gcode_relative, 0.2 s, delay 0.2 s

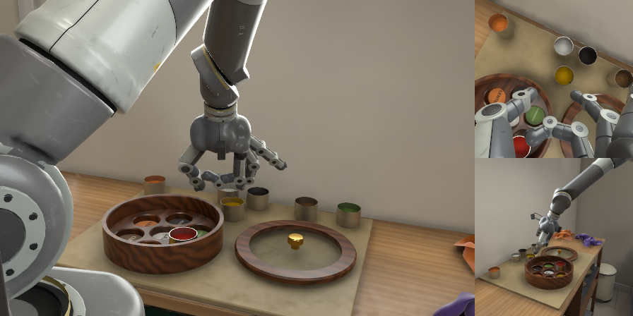R 701 -80 116, 40 5 -91, 19 -98 3, 61, tips 0 -43 176, 30 126 155, 0 41 178, -30 -25 119. Base. Camera -248 -234 498, 94 12 -33, 14 -99 3

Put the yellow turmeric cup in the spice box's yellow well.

G91 G1 X14.9 Y-4.7 Z-6.8 A-0.2 B-0.2 C-3.7 S59.9
